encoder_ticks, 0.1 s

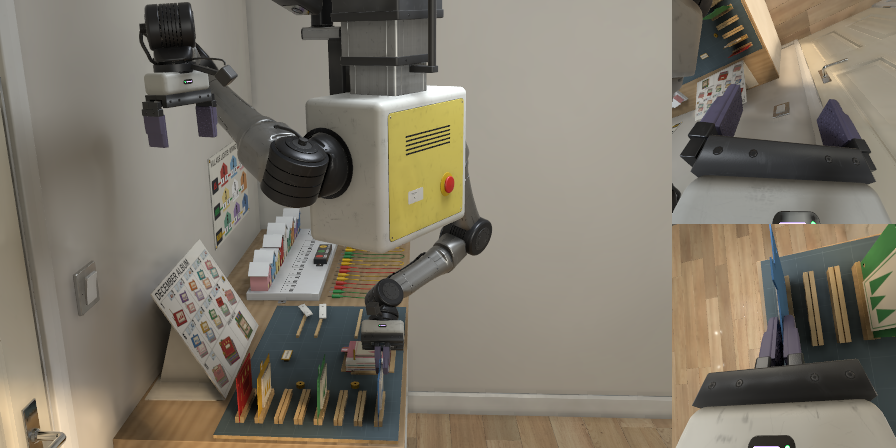R joints 8 43 -84 121 56 -46 119, 61 -43 94, -41 64 -65, 84 54 0, 5. L joints 113 -12 46 137 36 101 40, 140 391 671, -3 -1 -100, -1 100 -1, 94. Torso joints 652. Base. Camera -829 1178 855, 61 -74 -27, -78 -63 -3
2140,2534,1096,3421,2680,1527,3397,5,3333,1908,2567,3608,2457,3195,2506,94,652,0,0,2048

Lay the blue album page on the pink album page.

2161,2585,1114,3490,2706,1504,3409,0,3333,1907,2567,3608,2457,3195,2506,94,652,0,0,2048
